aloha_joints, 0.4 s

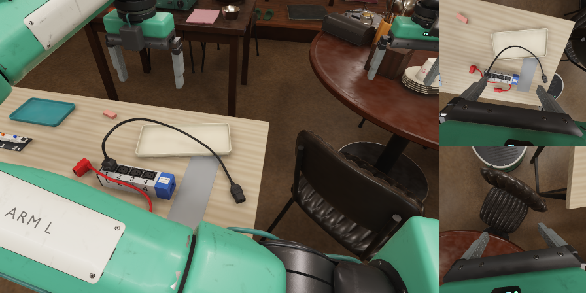R joints 93 8 -65 76 87 -115 68, 614 18 220, 0 0 -100, 0 100 0, 110. L joints 4 109 15 103 113 -104 18, 429 539 259, 0 0 -100, 0 -100 0, 110. Torso joints 481. Camera -14 297 552, 69 16 -71, 22 -98 0
[0.076, 1.895, 0.263, 1.798, 1.973, -1.811, 0.307, 1.00, 1.632, 0.138, -1.138, 1.326, 1.519, -2.013, 1.189, 1.00, 0.481]

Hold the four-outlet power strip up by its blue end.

[0.174, 1.927, 0.097, 1.827, 2.018, -1.754, 0.478, 0.92, 1.661, 0.114, -1.209, 1.289, 1.687, -1.900, 1.357, 0.94, 0.480]
